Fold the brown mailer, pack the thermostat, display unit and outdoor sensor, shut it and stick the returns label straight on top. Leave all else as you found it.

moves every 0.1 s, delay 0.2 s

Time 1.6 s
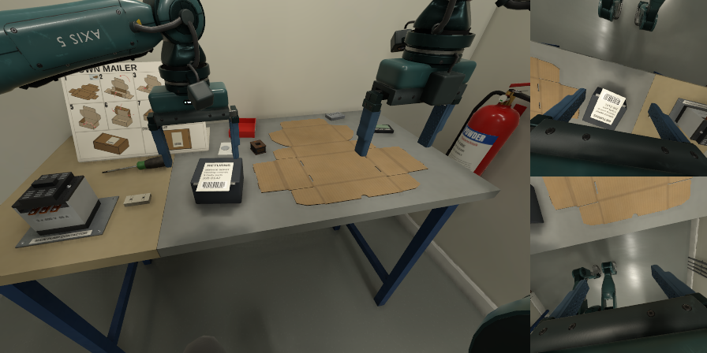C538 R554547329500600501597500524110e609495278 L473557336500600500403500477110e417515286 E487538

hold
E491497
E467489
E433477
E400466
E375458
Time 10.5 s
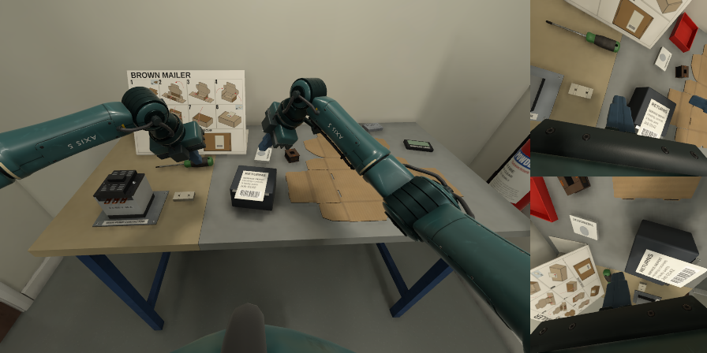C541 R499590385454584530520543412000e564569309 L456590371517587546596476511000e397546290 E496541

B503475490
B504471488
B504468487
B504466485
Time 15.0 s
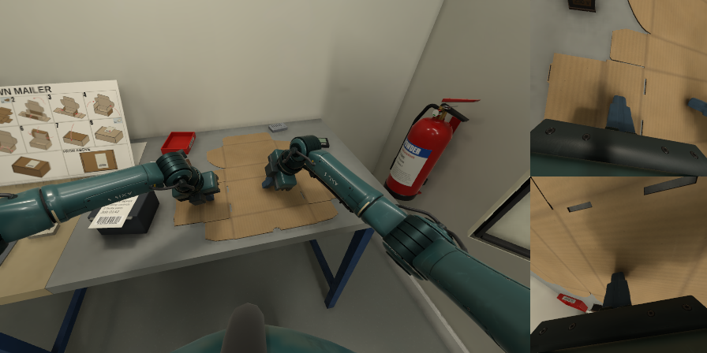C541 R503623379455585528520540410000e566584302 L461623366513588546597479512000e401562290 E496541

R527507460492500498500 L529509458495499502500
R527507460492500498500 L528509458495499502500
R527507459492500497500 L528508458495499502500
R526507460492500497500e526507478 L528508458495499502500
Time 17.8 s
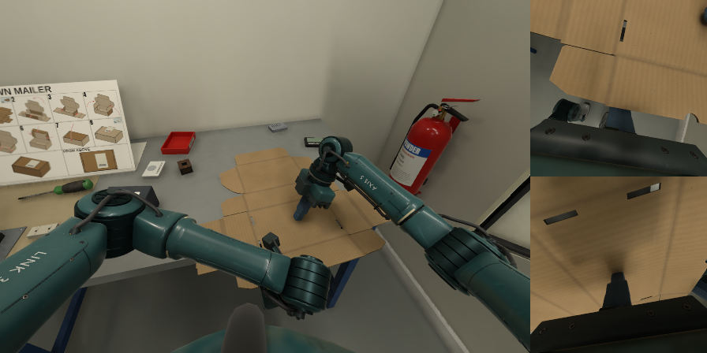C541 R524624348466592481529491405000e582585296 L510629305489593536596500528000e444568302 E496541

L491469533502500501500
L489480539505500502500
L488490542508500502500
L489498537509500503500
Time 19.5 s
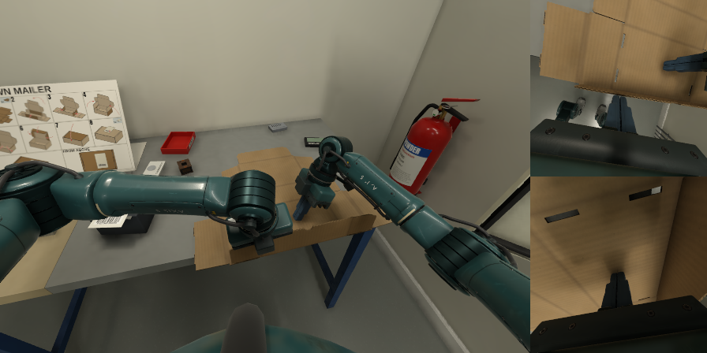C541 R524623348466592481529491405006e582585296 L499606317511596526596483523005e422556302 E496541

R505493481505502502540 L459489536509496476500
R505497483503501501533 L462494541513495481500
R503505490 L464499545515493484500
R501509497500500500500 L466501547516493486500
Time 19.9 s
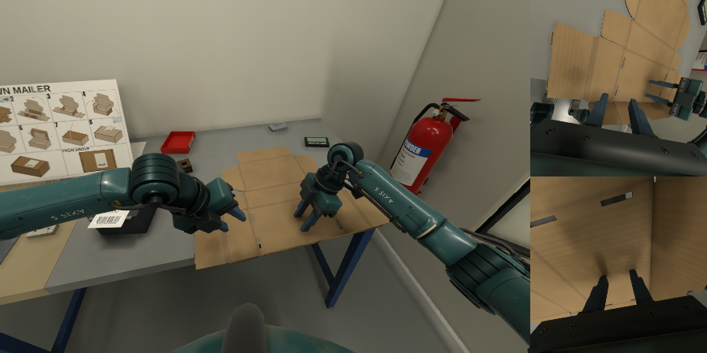C541 R525621342464593490526500403042e589588290 L482600329544583534582448523041e392558283 E496541

R500509499 L467501547516493486500
R500507499 L469501547515493486500e491506483
R500508499500500500500 L473503549514493486500e498507493
R500508499503500501500 L484507552510495488500e508507509
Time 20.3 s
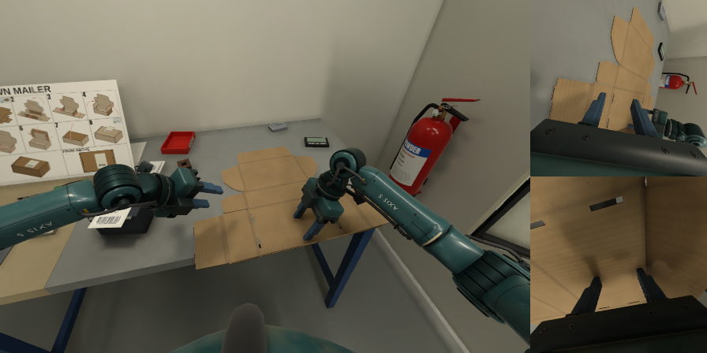C541 R526624340463593491526501403062e591589288 L468600348555563556567427516044e382562270 E496541

R500507499508500502500 L495510555506498490500
R500506499513500503500 L502510558504499492500e528514529
R500506500517500504500 L505511556503500494500e536524528
R500506500515500504500 L506510544502500495500
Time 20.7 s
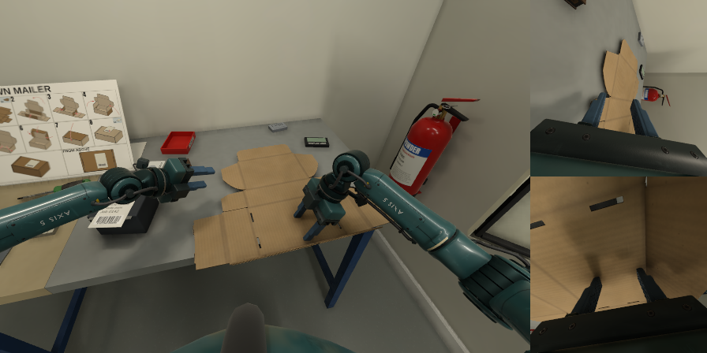C541 R526623340461592498526509404062e593590286 L462603370560545566553416510044e384564273 E496541

R500506500512500503500 L506507531501500496500
L504504516
L502502506
hold
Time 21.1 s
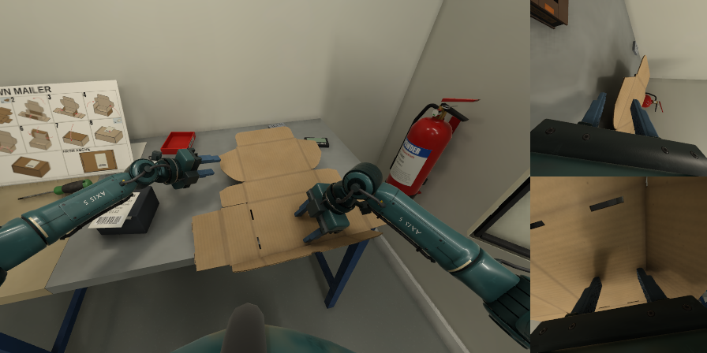C541 R526623340456589516525528407062e599592279 L463606387563539567547412507044e398573282 E496541

hold
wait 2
L501501501
hold
hold
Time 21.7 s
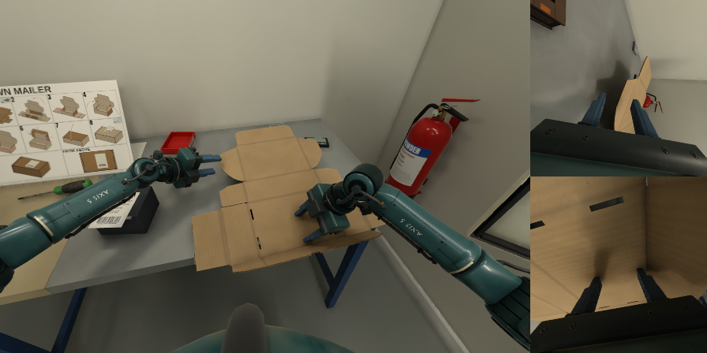C541 R526623340456589516525528407062e600592278 L463606387563539567547412507044e399574282 E496541

hold
L510501505
L522500509
L534499512
L540498512500500500500
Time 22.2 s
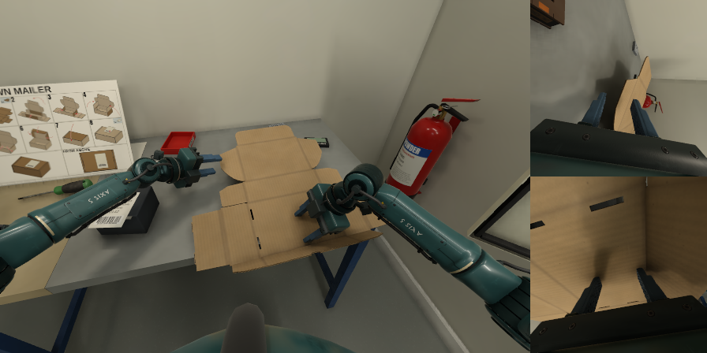C541 R526623340457589516525528407062e600592278 L465606388563539567547412507044e400574283 E496541

L542496510504501499500
L539494505509502499500
R499509501497500499500 L527494497516503500500
R499510500494500498500 L515491490522504500500
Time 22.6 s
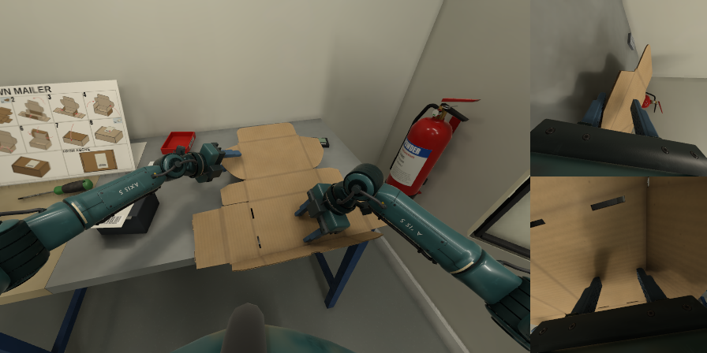C541 R526622340456589516525529407062e600592278 L480604393563537568547412505044e409573290 E496541

R499511500489500497500 L508489486524507501500
R499511500485500496500e482500516 L505486483524510503500
R499512500483500495500e480500517 L504482481524513505500
R500511499485500495500 L502480479524515507500
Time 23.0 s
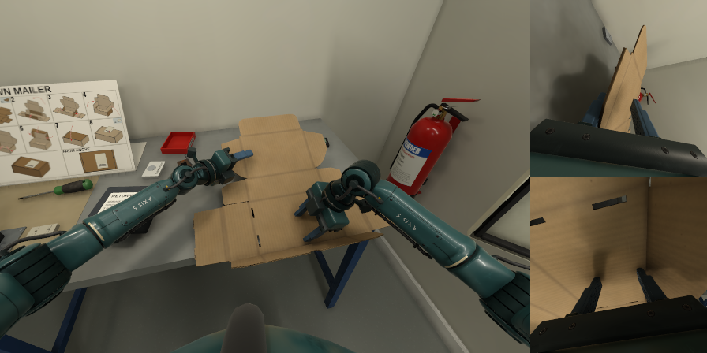C541 R526623340458590509525521405062e598591281 L488601389568518571547415477045e414585285 E496541

R500511498489500497500 L503480477523517510500
R500510498 L505481477522518513500
L504483478518519516497
L503483481514519519500
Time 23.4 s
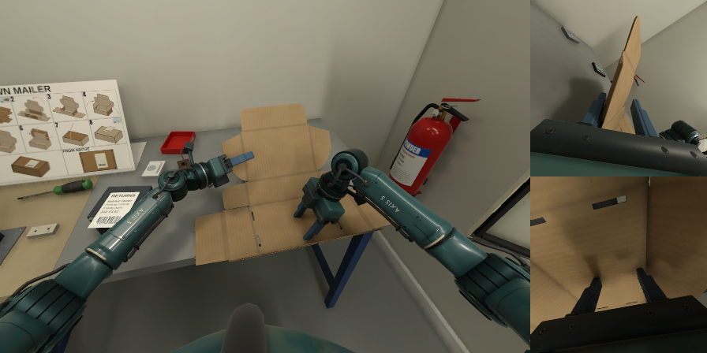C541 R526623341463592493525503403062e592590287 L490593380581504558546433441045e418595277 E496541

L503484483511518522497
L503484484509517524500
L504483485507515525495
L506482487505514527500
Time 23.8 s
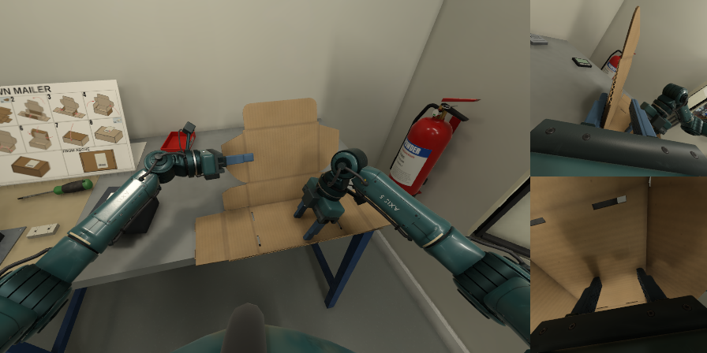C541 R526624341463592492525502403062e592590287 L491586371592516537540462417039e412587282 E496541

L510483487504513528491
L516487486505511528500
L519493487506509524488
L517499492506506515500
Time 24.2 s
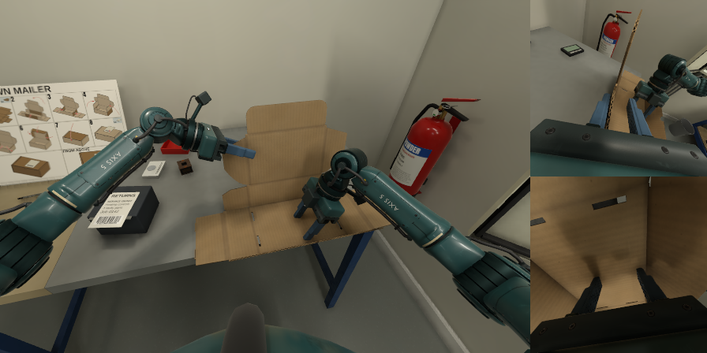C541 R526624341463592492525502403062e592590287 L494578365585549521532484407026e409571291 E496541

L511503496505503508500
hold
L502501500501501500486
R500509498499499499500
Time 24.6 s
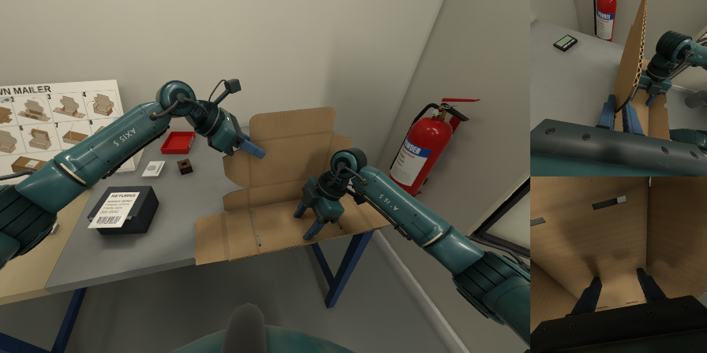C541 R526624341463592491525501403062e591589287 L500577361572567519526499403014e412562297 E496541

L501501501
hold
L502502500
L502506500
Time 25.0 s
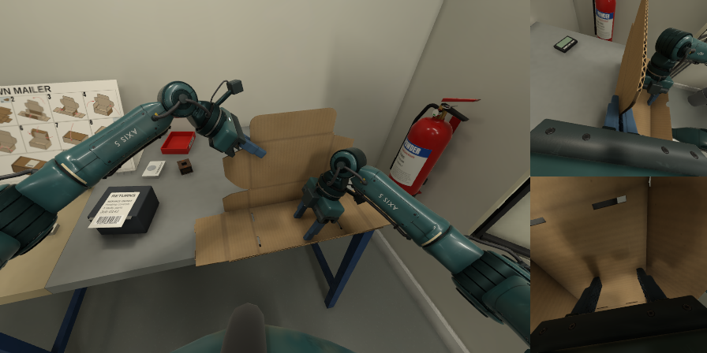C541 R526624341463593491526501403062e591589288 L500577361572567519525501403003e413562297 E496541

L502508500
hold
L502508501498499499500
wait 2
R499498501504500502500
R499485502510501504500
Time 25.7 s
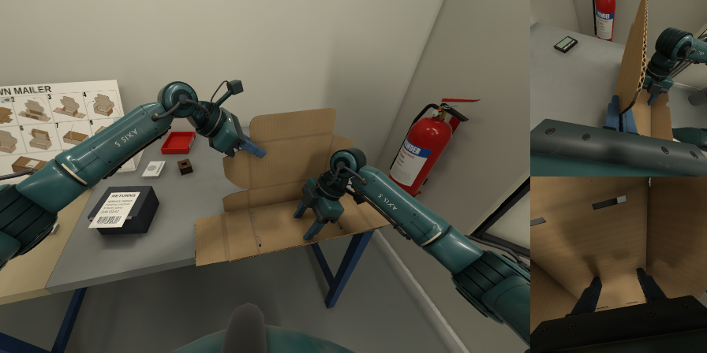C541 R526624341463593491526501403062e591589288 L500577361572567520525502403002e413562297 E496541

R497469501516501508500
R497461494519501509494
R495467478517500508500
R493478462514500507492e522507468
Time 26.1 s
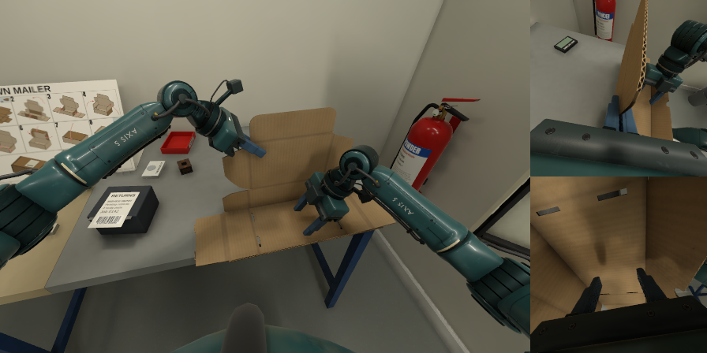C541 R525615340456590506524519405062e596589285 L500577361572567520525501403002e413562297 E496541

R491485455512500506500
R490489455510500506492
R488502465508500504500
R485517478505500503488
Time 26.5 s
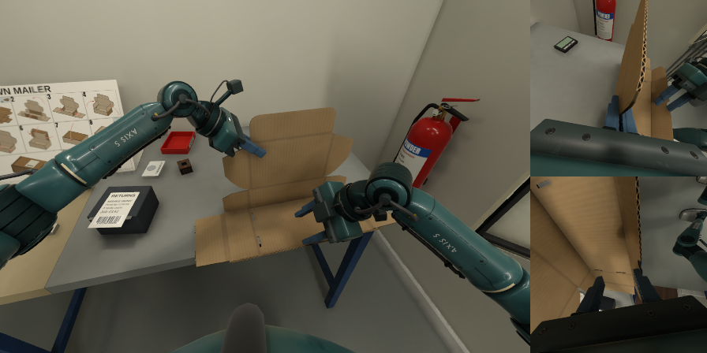C541 R522606325448582525521540411047e605591272 L500577361572567520525501403002e412562297 E496541

R484524494
R485524504500500501491
R489520508500500500500
R493514506500500500474
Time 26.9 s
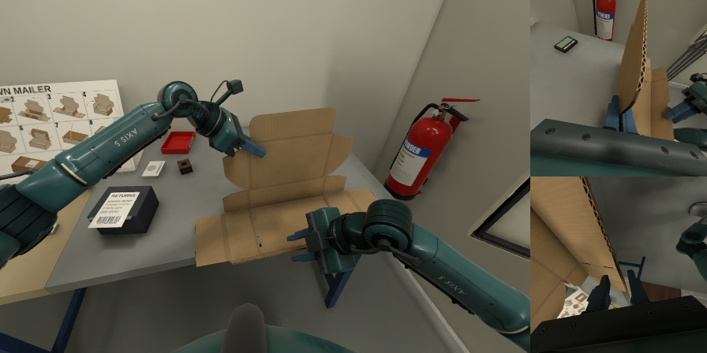C541 R516612317445578530519547414027e607595264 L500577361572567520525501403002e413562297 E496541

R497507504
hold
hold
hold
